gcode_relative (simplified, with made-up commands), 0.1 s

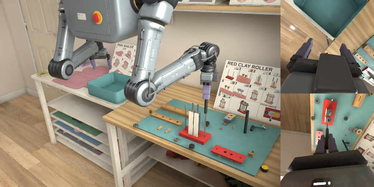R 253 -329 255, 0 0 -100, 94 35 0, 13. L 255 382 267, 23 12 -97, 49 -87 2, 94. Base. Camera -712 -811 783, 66 61 -43, 65 -76 -7

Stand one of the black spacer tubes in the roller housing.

T1 G91 G1 X0.0 Y0.0 Z-7.9 A0.0 B0.0 C0.0 S0.0
